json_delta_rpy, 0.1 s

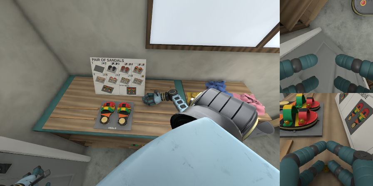R 416 -355 894, 64 67 -38, 72 -69 0, 0, tips 18 -6 130, 19 7 131, -19 10 131, -19 -11 131. L 343 315 962, 17 0 -98, -98 0 -17, 22, tips 19 19 109, 19 -19 109, -19 -19 109, -19 19 109. Base. Head -40 53. Camera 108 -48 1565, 46 -39 -80, -64 -77 0

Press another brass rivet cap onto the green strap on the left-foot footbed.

{"right": {"position": {"x": -0.2, "y": -0.4, "z": -0.1}, "rotation": {"roll": 1.2, "pitch": -1.2, "yaw": 0.0}}}
